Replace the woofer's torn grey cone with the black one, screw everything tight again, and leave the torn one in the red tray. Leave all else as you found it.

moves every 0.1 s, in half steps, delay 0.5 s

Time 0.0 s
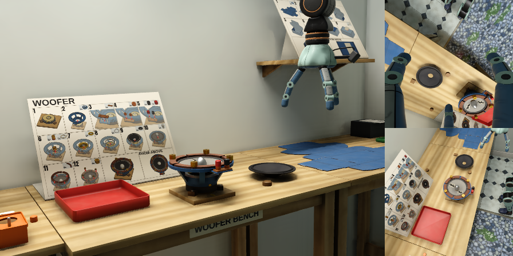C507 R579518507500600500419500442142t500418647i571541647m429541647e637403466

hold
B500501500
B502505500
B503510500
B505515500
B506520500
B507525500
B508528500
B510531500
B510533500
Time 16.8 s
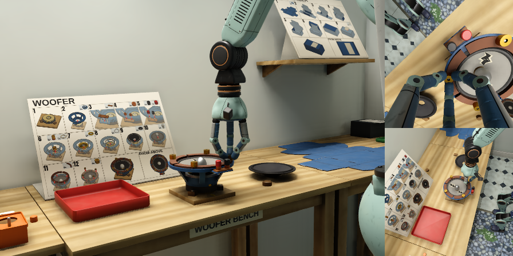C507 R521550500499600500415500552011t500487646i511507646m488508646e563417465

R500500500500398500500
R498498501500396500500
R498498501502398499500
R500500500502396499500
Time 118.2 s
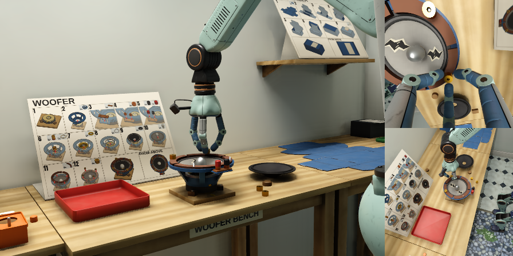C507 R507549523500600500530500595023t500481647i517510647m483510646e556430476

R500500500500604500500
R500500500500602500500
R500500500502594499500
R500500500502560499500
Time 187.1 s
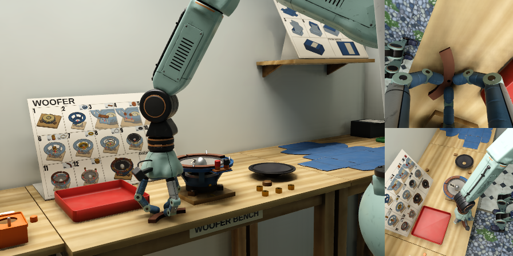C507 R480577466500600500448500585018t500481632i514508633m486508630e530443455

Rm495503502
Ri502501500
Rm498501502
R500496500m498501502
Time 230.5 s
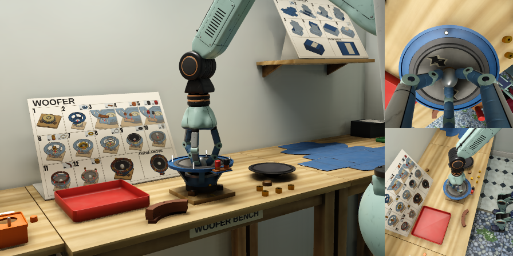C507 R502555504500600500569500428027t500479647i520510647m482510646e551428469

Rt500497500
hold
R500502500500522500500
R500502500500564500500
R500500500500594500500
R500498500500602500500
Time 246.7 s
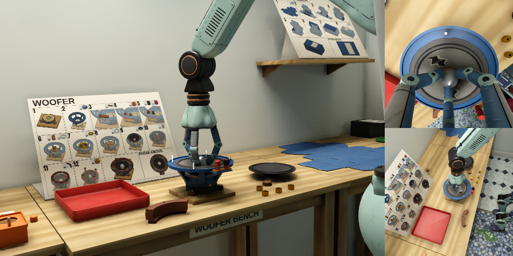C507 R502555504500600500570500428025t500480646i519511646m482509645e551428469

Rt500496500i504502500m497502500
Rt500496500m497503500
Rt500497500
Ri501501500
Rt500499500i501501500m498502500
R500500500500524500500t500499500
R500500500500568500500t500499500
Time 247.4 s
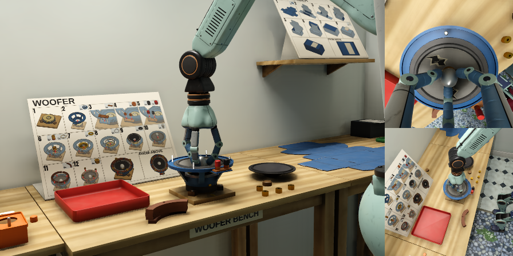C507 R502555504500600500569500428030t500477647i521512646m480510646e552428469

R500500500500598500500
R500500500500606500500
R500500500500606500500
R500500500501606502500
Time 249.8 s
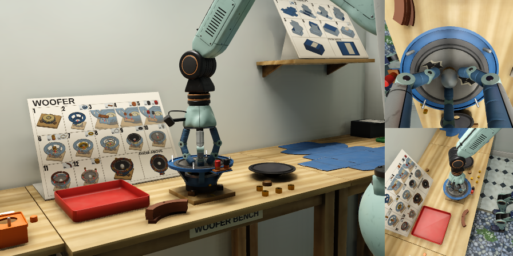C507 R502555504500600500511500599038t500473647i524514646m477513646e552428469

R500500500500606500500
R500500500500608500500
R500500500500584500500
R500500500500540500500
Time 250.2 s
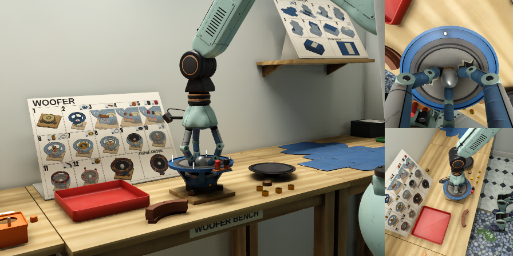C507 R502555504500600500580500560038t500473647i524514646m477513646e552428469

hold
R500500500500500500500
hold
Rt500505500i496498500m503498500
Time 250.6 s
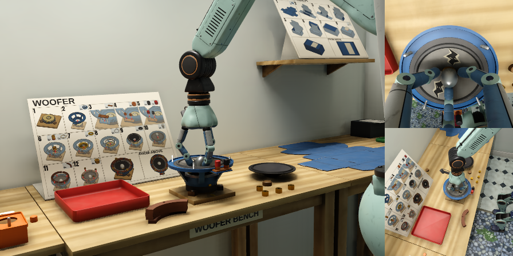C507 R502555504500600500599500485038t500473647i524514646m477513646e551428469

hold
Rt500505500i496498500m503498501
Rt500505500i496498500m503498500
Rt500501500i500500501m504498500
Ri501500500m504498500
R500500500500476500500t500499499m504498500
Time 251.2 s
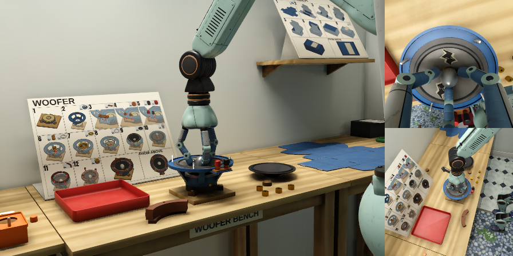C507 R502555504500600500597500476037t500474647i523513646m477513646e552428469

R500500500500432500500t500506498i493496497m504498498
R500500500500404500500t500510497i489494496m508496496
R500500500500396500500t500511496i487493494m511495494
R500500500500394500500t500510496i488491494m513495494
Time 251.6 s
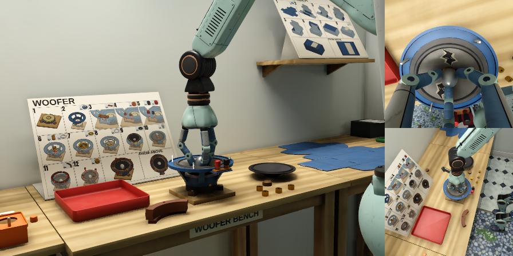C507 R502555504500600500597500476029t500478647i520512647m481511646e552428469

R500500500500394500500t500511495i487490493m514495493
R501500502500394500500t500510496
R499500503500390500500
R498500501500392500500
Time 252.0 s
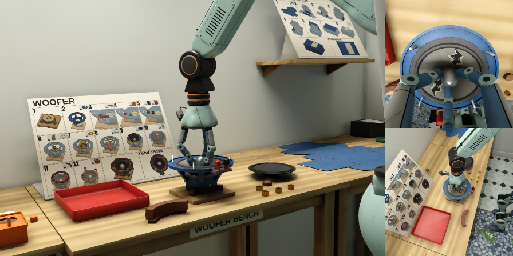C507 R502555504500600500598500520026t500480646i519512646m481509646e551428469

R498500501500392500500
R498500501500392500500
R498500501500394500500i488489494m515496493
R497500499500394500500
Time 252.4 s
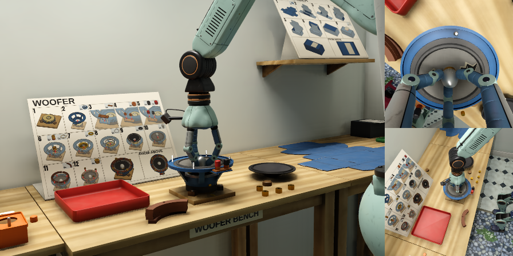C507 R502555504500600500553500584025t500481646i518512646m482509646e552428469

R497500499500394500500
R497500499500392500500
R496500498502392499500
R496500498502394499500m516497493
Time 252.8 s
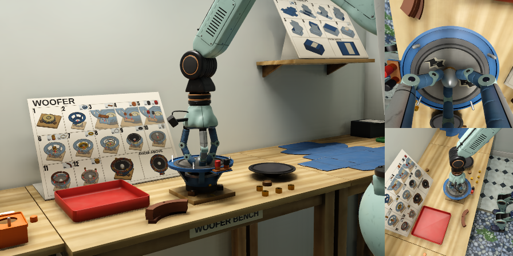C507 R503555504500600500474500597025t500481646i518512646m482508646e552428469

R496500498500392500500
R496500498500392500500
R498500497500394500500
R498500497500394500500
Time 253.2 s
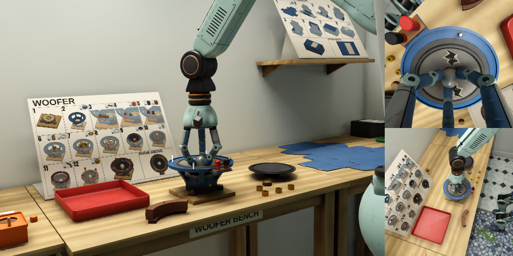C507 R503555504500600500412500547025t500480646i518511646m482509646e552428469

R498500497500392500500i489489493m516498493
R500500496500392500500
R500500496502392499500
R500500496502394499500
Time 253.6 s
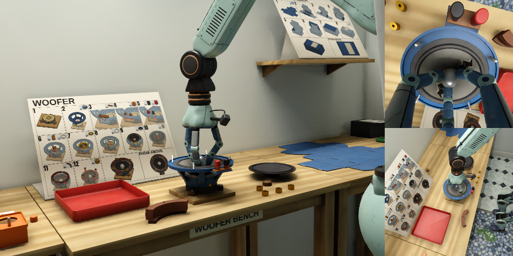C507 R503554504500600500405500468025t500480646i518511646m482509646e552428469

R501500497499394498500
R502500496499392498500
R503500498500394500500i486491493m513497494
R503500498500418500500
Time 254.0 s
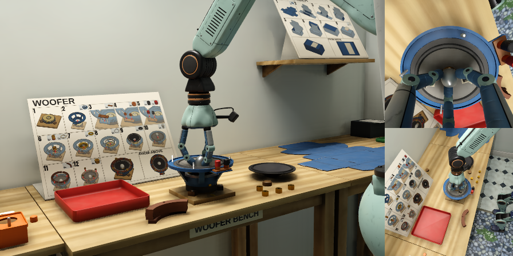C507 R502554504500600500459500409025t500480647i519510646m483509646e552428469

R502500499500460500500
hold
Rt500509496i488492494m510496495
Rt500507497i489493495m508497496
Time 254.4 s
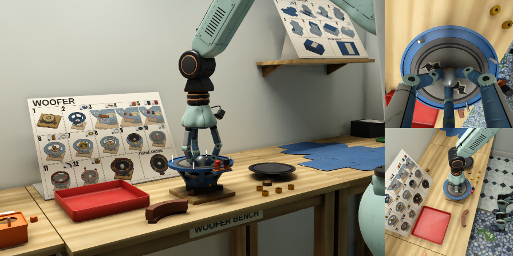C507 R502554504500600500538500408025t500480647i520510646m484510646e551428469

R502494499
R502484499
R500466500
R500444500
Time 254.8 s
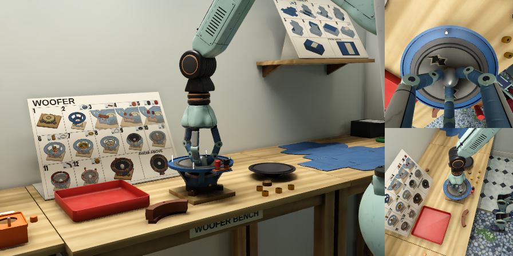C507 R502554504500600500570500428025t500480646i520510646m484510646e552428469

R503422508499516498500i487493494m508496496
R508410521499548498500t500508497i486492494m510495496
R516422549500570500500t500509496i484492493m511495495
R526452583500576500500t500510496i484491492m512494494
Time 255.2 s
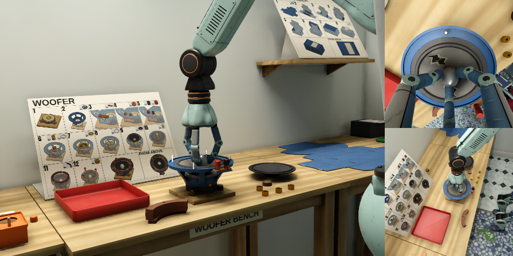C507 R502553504500600500569500428025t500480646i521510647m484510646e552427468

R534480606500578500500
R536496614500578500500
R537500611500578500500
R536500610500576500500
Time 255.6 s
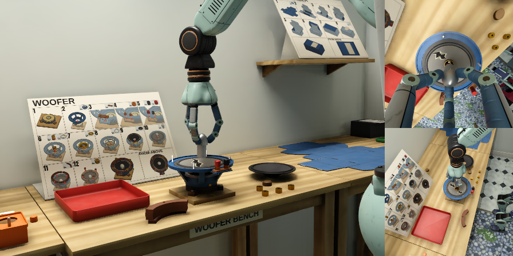C507 R503537506500600500557500418025t500480646i520511647m484510645e558420465

R536504610502576499500
R535514608502576499500
R532536596503576501500
R524566577503576501500
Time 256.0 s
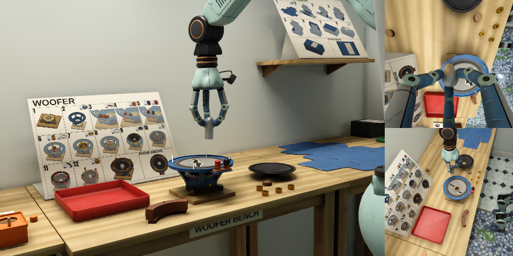C507 R510531527500600500501500400025t500481646i520511647m484510646e562423473

R516592551502576499500
R506608525500576500500
R501602506503560501500
R500582500503530501500
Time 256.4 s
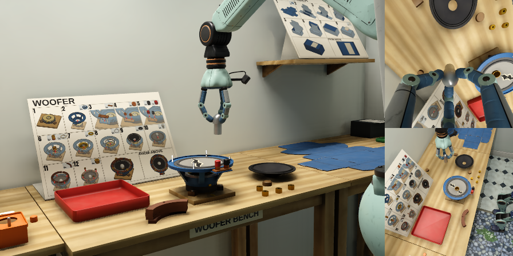C507 R518532551500600499445499416025t500481646i520511647m484510646e563433486

R499556498
R499536498
R500518500
hold
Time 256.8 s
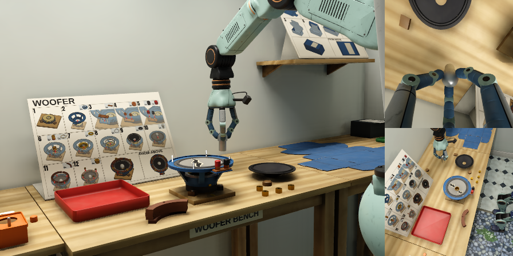C507 R522551563500600499408500461025t500481646i520511647m483510646e562449496

hold
hold
R499500498500502500500t500505498i492496496m506497497
Rt500500501i499500500m501500500
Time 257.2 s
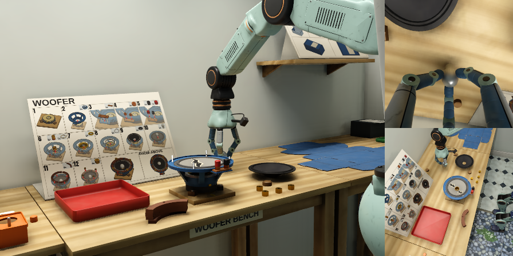C507 R522564563500600500404500473025t500481646i520511647m483510646e560456499

R500500500t500498500i502501500m498501500
Rt500496500i503502500m497502500
Rt500493499i505503500m494503500
Rm494503501
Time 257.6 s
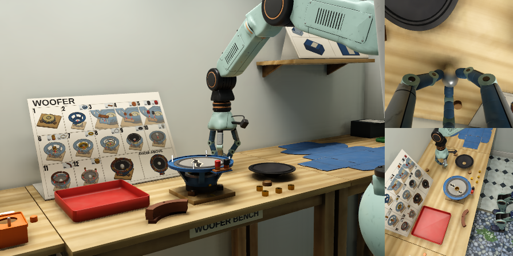C507 R522565563500600500404500473025t500481646i520511647m483510646e560457499

Rt500496500i501501500m496502501
hold
R500486500
R500462500
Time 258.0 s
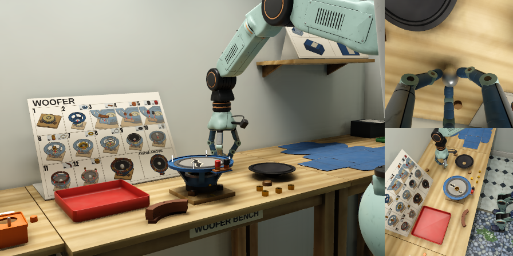C507 R522565563500600500403500474031t500477647i522512647m481511646e560457499

R499432498500516500500
R501408497500548500500
R494410475500572500500
R482430441500586500500
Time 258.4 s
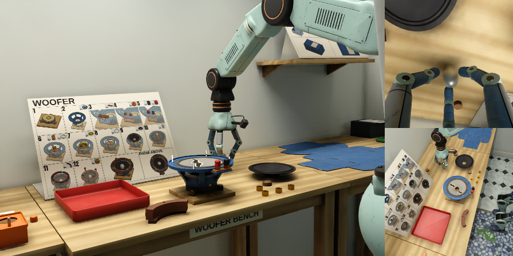C507 R522565563500600500403500474040t500472647i525514647m476514647e560457499

R471456412500590500500
R465480399498592501500
R465496395498592501500
R465500395498592501500
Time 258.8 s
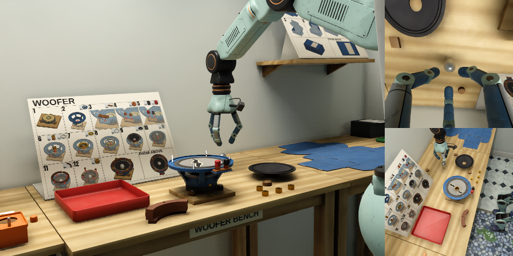C507 R521549563500600500400500498040t500472647i525514647m476514647e562448496

R466500396498592501500
R465500395498594501500
R465508395498594501500
R468522400498592501500
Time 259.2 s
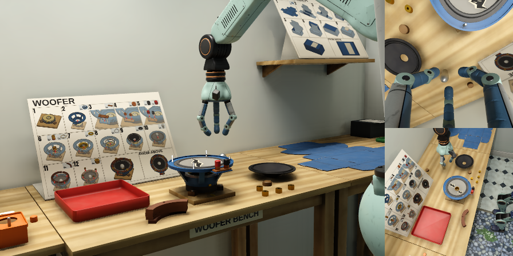C507 R515541543500600501422500562040t500472647i525514647m476514647e561434485

R472540418498572501500
R483554450498536501500
R492548476498512501500
R497522492
